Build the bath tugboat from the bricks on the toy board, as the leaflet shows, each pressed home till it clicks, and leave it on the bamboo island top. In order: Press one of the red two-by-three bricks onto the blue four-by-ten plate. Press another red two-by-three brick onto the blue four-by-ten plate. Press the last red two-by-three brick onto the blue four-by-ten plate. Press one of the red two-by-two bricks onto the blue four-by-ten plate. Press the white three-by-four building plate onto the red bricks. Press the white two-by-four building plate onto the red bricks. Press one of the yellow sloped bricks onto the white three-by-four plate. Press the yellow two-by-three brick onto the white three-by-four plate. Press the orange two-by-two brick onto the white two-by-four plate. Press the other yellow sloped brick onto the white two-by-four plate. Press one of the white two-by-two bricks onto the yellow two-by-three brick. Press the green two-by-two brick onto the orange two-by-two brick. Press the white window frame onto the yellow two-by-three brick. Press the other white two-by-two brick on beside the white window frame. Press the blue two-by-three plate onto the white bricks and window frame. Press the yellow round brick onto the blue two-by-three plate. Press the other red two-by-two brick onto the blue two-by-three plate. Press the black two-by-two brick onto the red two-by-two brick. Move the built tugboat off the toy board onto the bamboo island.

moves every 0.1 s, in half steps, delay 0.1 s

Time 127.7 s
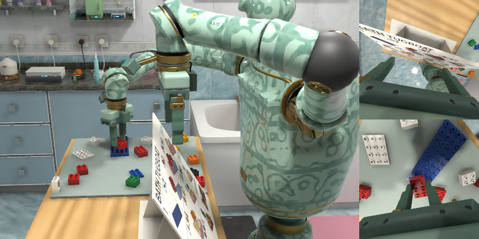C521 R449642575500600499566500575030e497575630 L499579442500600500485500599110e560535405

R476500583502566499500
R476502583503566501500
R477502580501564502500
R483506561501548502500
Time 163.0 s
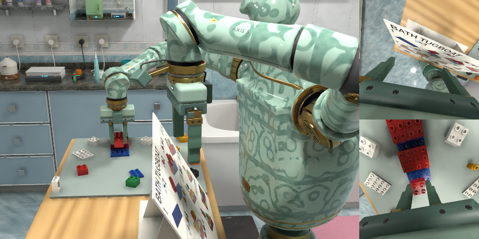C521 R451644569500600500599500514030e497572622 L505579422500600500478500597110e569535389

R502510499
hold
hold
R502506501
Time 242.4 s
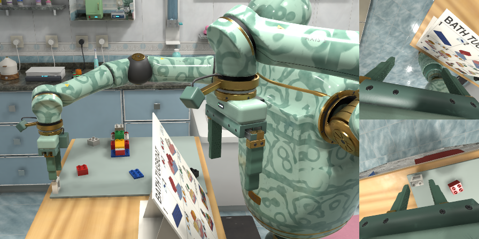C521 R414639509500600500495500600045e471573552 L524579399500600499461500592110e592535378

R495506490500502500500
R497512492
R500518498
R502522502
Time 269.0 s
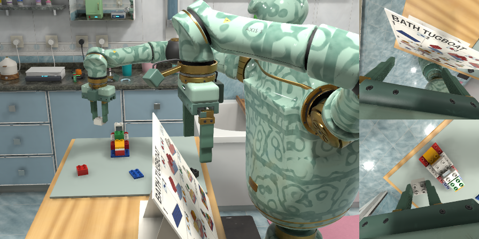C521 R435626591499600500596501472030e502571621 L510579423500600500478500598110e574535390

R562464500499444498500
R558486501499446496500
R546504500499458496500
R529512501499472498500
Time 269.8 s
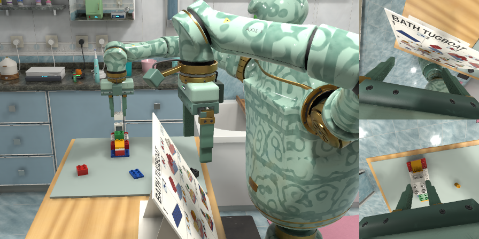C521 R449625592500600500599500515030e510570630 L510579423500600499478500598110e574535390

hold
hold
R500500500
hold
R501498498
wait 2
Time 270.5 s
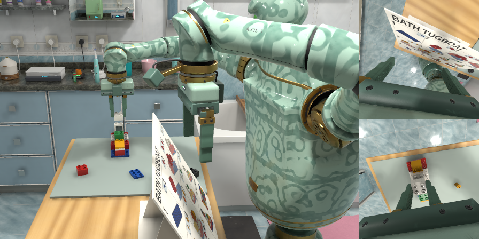C521 R449625591500600500599500515030e510570630 L510579423500600499478500598110e574535390

hold
R499504504
R500508506
R501520504
R501528502
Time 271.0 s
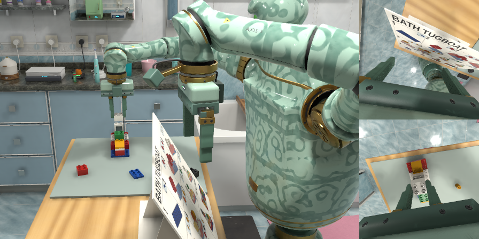C521 R449627592500600500599500515030e510571630 L510579423500600499478500598110e574535390

R500522500
R501512498
R501506498
R502508499
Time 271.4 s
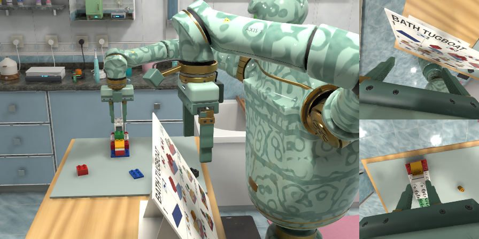C521 R449631592500600500599500515030e510572630 L510579423500600499478500598110e574535390

R502514499
R502520499
R502524499
R502522499
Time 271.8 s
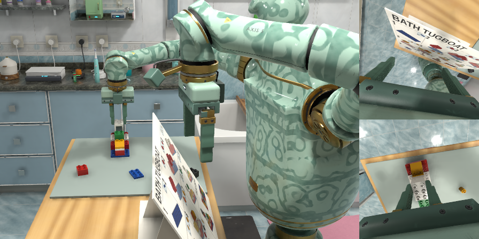C521 R449632592499600500599501514030e510573630 L511579423500600499478500598110e574535390

R502524499
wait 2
R502512499
R502502499499500498511
R502500499
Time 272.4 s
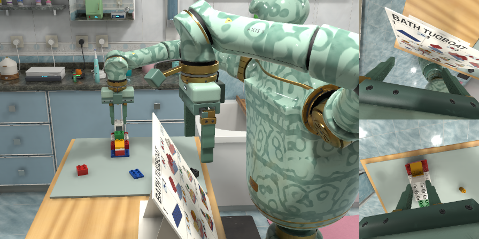C521 R448632592499600500599501514030e510573630 L510579423500600500478500598110e574535390

hold
hold
R502494499
R500474500
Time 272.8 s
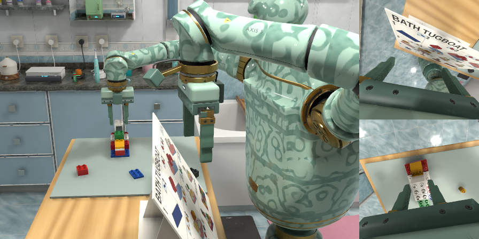C521 R449632592500600500599500514041e510573630 L510579423500600499478500597110e574535390

R499452498
R507454486500498500500
R512472468500494500504
R521492439500490500500
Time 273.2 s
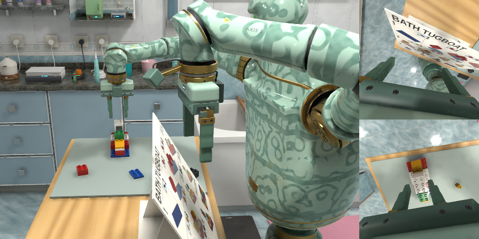C521 R450624590500600500599500516041e509570629 L510579423500600499478500598110e574535390

R529508414500486500500e477494477
R534520404499486498500
R536528401498486499500
R536540401498484501500
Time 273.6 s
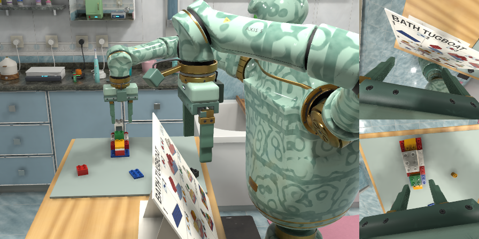C521 R456627572500600500597500525045e504570623 L510579423500600499478501597110e574535390

R534548404498484501500
R534552402498486501500
R534552402500486500500
R536550401500484500500
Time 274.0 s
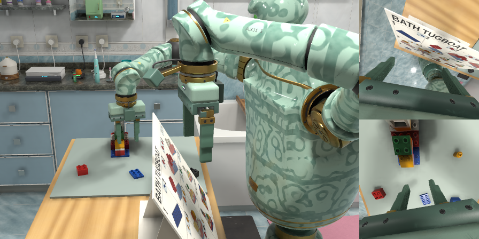C521 R463637551500600500593500536045e495575612 L510579423500600499478501598110e574535390

R534544408498486499500
R527534429498490501500
R517522454498492501500
R509510479
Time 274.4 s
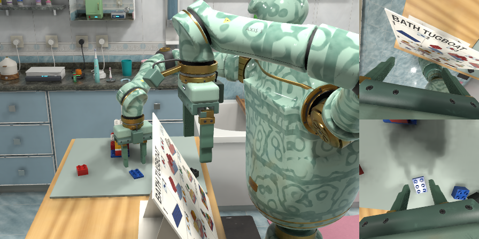C521 R469646534500600501590500544045e490579601 L510579423500600499478501598110e574535390

hold
hold
hold
R500502506
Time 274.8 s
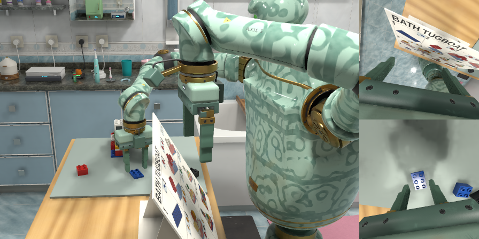C521 R470646532500600500589500545045e490580600 L510579423500600499478500598110e574535390

R499506511
R500506508
R501506502
R500512500
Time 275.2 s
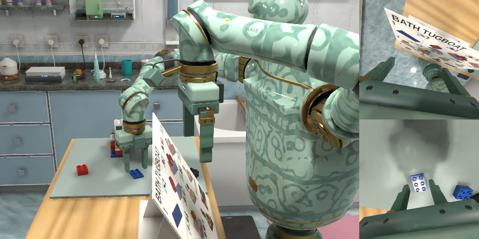C521 R469648533500600500589500545045e490580601 L510579423500600499478500598110e574535390

R502518499
R502516499
R500510500500500500474
hold
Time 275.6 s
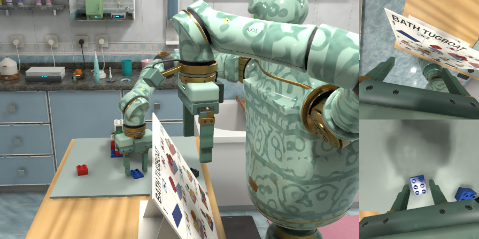C521 R469651533500600500589500545045e490582601 L510579423500600499478500598110e574535390

hold
hold
hold
hold
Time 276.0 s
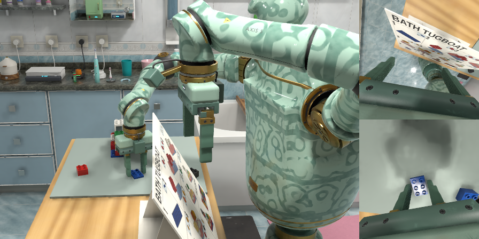C521 R469651533500600500589500545030e490582601 L510579423500600499478500598110e574535390

R502496499
R502486499
R499472504
R494458518500502500500
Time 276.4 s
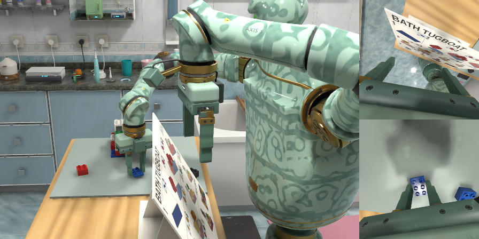C521 R469648534500600500589500545031e490580601 L510579423500600500478500598110e574535390

R487450537500506500500
R475444569500512500500
R466442598502516499500
R461440612502518499500
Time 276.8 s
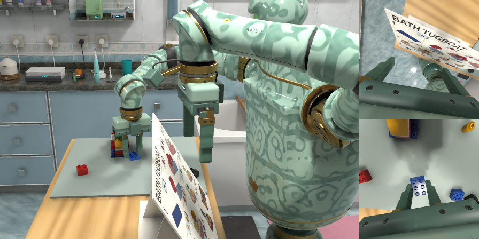C521 R464637547500600500592500538031e495574612 L510579423500600500478500598110e574535390

R460442614502518499500
R460448614502520499500
R460454614502520499500
R460464614502518499500
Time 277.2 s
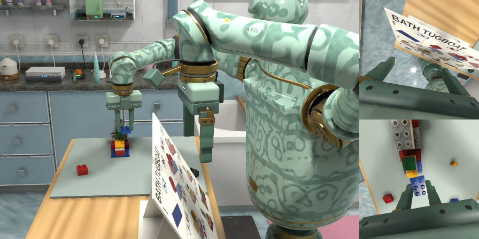C521 R456626571500600499597500525031e504569624 L510579423500600500478500597110e574535390

R463476609502516499500
R471496584502514501500
R481510553502510501500
R492518525
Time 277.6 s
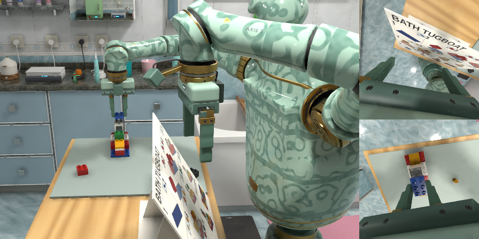C521 R449624589500600500599500515031e509569629 L510579423500600499478500598110e574535390

R498516509
R501510502
hold
hold
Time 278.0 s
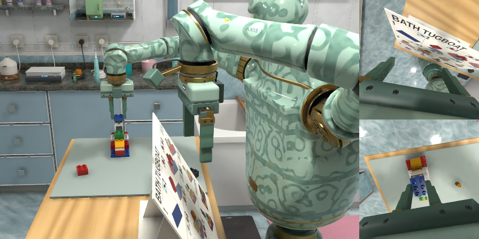C521 R449626590500600500599500515031e509570629 L510579423500600499478500598110e574535390

hold
R500504500
R500510500
R500510500
R500510500
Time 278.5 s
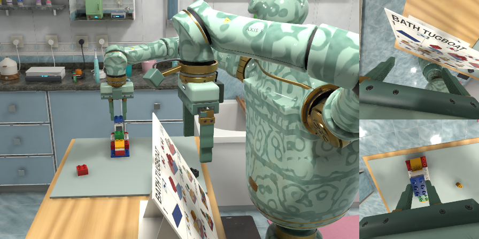C521 R449628590500600500599500515031e509570629 L510579423500600499478500598110e574535390

R502514499
R502520499
R502526499
R502528499
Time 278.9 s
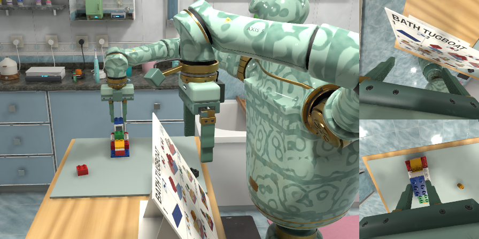C521 R449629590499600500599501514031e509571629 L511579423500600500478500598110e574535390

hold
hold
hold
R502512499
R502502499499500498511
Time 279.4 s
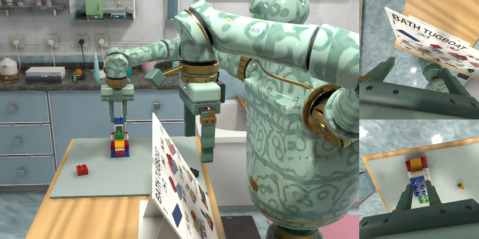C521 R449629590499600500599501514031e509571629 L511579423500600500478500598110e574535390

R502500499
hold
R502496499
R500494500
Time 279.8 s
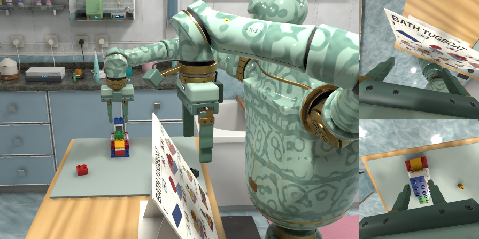C521 R449629590499600500599501515042e509571629 L510579423500600499478500597110e574535390

R500478500
R504462499
R515462494500502500500
R530476488500502500488
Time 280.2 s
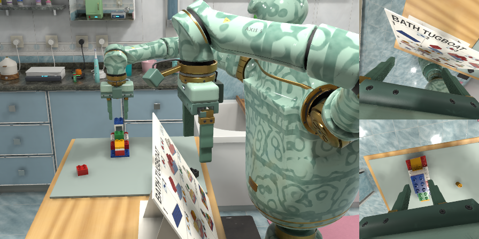C521 R449624589499600500599501514042e510569630 L510579423500600499478500598110e574535390

R556494479500502500500
R581514470499504498500
R592540465499504498500
R594560463499504498500
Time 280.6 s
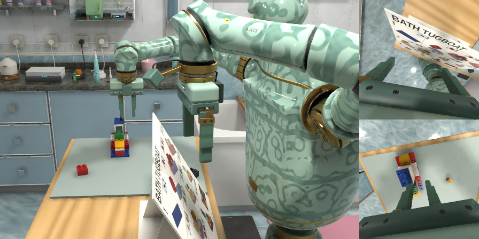C521 R463625584500600500599500512030e516571635 L510579423500600500478500598110e574535390

R594572463499504498500
R590572466498504499500
R570558475498504501500
R545540484
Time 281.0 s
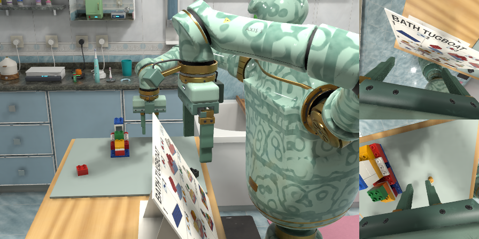C521 R482639577500600500600500509030e520576638 L510579423500600500478500598110e574535390

R523522492
R507508496499500498500
hold
hold
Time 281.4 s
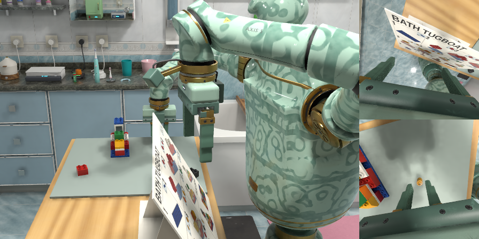C521 R486644575500600500600500508030e520577638 L510579423500600499478500598110e574535390

R502510499
R504522501
R504526501
R502522499
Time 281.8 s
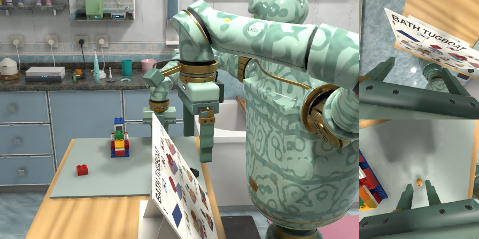C521 R486647575500600500600500508030e520579638 L510579423500600499478500598110e574535390

R502514499e498496501
R500508500500500500477
hold
hold
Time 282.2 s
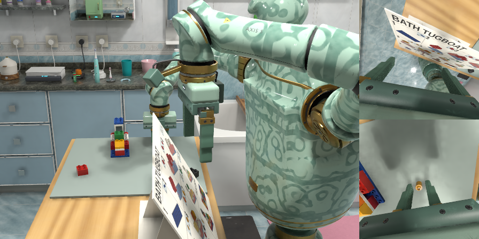C521 R486650575500600500600500508014e519578637 L510579423500600500478500598110e574535390

hold
R500496500
R500480500
R498460501
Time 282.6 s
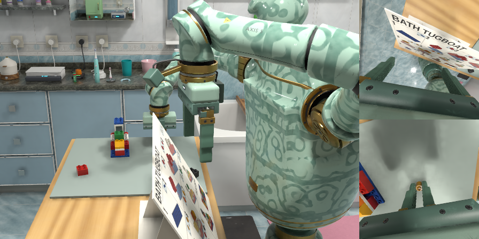C521 R486649575500600500600500508014e519578637 L510579423500600499478500598110e574535390

R486442504
R469432508500498500500
R440428516
R417426522500496500500
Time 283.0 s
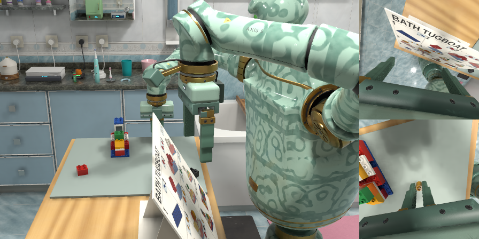C521 R481636577500600500600500509014e519574637 L510579423500600499478500598110e574535390

R405426525
R403434526502496501500
R405450525502494501500
R409466524
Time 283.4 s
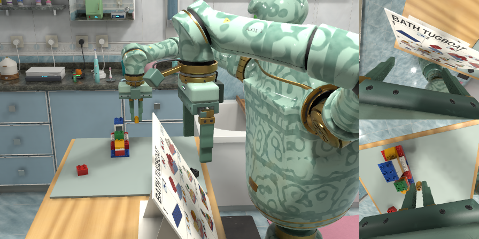C521 R461621582501600499599500512014e511568631 L510579423500600499478501598110e574535390

R430490519501496502500
R454512514
R479522508
R495522503
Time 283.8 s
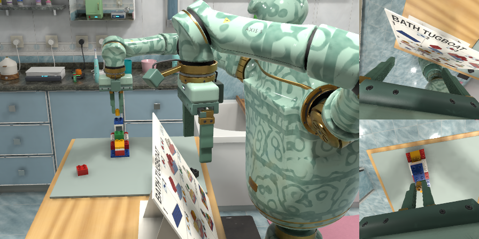C521 R448620585500600499599500515014e507568627 L510579423500600499478501598110e574535390

R500514500
hold
hold
R502504501
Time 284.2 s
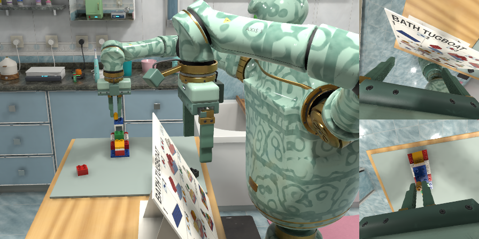C521 R447623585500600499599500515014e507569627 L510579423500600499478500598110e574535390

R502510501
R502512499
R502510499
R500510500
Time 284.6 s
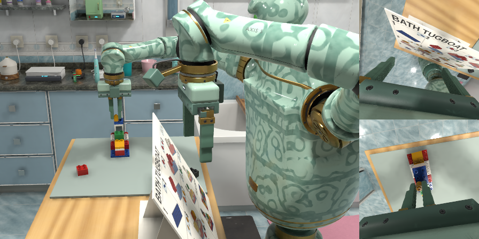C521 R447625585500600500599500515014e507570627 L510579423500600499478500598110e574535390

R500512500
R500512500
R500512500
hold
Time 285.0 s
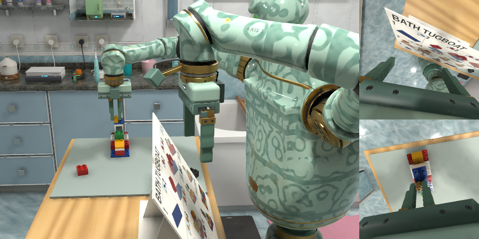C521 R447626585500600500599500515014e507570627 L511579423500600500478500598110e574535390

hold
R501506502
R502500501500500500511
hold
R500500500
R500498500
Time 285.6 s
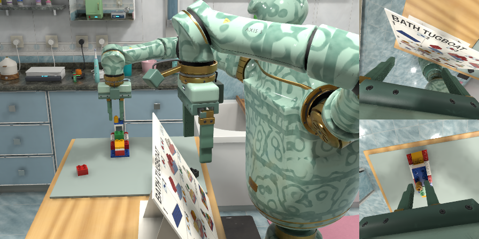C521 R448626585500600500599500514025e507570627 L510579423500600500478500597110e574535390

R500494500
R500474500
R499452498
R496454485500498500500
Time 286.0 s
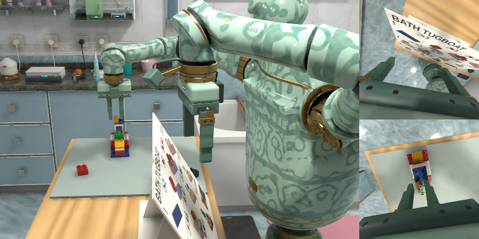C521 R447622585500600500599500515025e507568627 L510579423500600499478501598110e574535390

R489472468500496500520
R475500438499492498500
R465524414500488500500
R460546403500488500500
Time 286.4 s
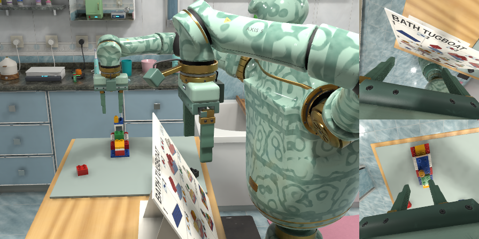C521 R444619576500600499598500519045e499567618 L510579423500600499478501597110e574535390

R459558401500488500500
R461566401501486502500
R461570401501486502500
R461568401499488502500
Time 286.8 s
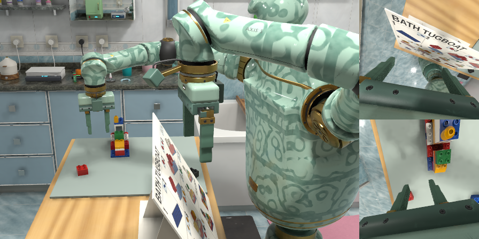C521 R435631555501600500596499528045e489573598 L510579423500600499478501598110e574535390

R462562405499488502500
R471546429501490502500
R481530453501494502500
R492514479
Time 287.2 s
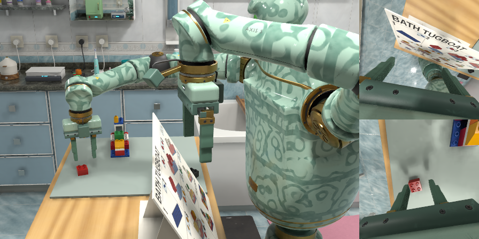C521 R427643537501600501594499535045e485580579 L510579423500600499478501598110e574535390

R498504494499498502500
hold
hold
R498510501
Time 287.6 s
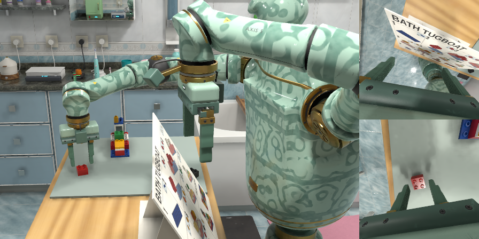C521 R427644536500600500593500537045e485580578 L510579423500600499478501598110e574535390

R498522501
R498522501
R500518500
R500510500
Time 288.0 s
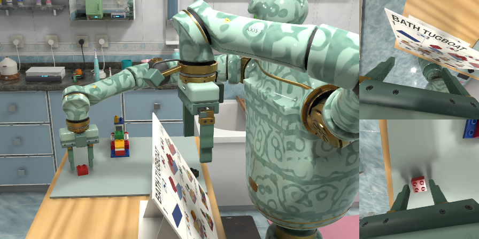C521 R426648536500600500593500537045e485583577 L510579423500600499478500598110e574535390

R502506501500500500474
hold
hold
R500500500
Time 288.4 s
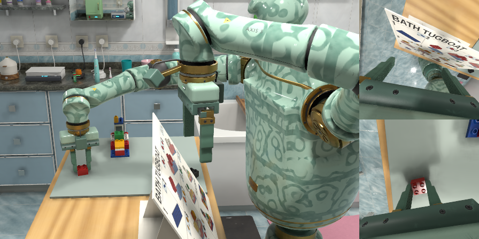C521 R426649536500600500593500537030e485583577 L510579423500600500478500598110e574535390

R500498500
R500484500
R501466504
R507448517500502500500
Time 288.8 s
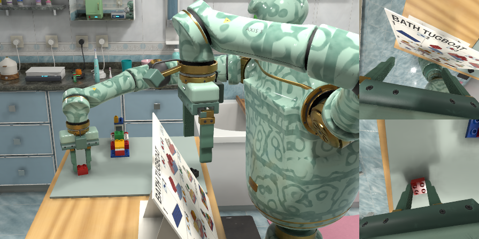C521 R426647536500600500593500537030e485581578 L510579423500600500478500598110e574535390

R516438535500504500500
R527430569500508500500
R538426597499512498500
R544426612499512498500
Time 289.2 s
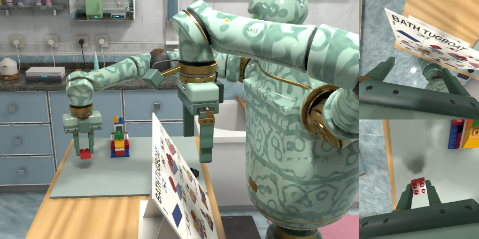C521 R430634546499600500595501533030e488572595 L510579423500600500478500598110e574535390

R547428614499512498500
R546434612501514498500
R544442610501514498500
R544454612501514498500
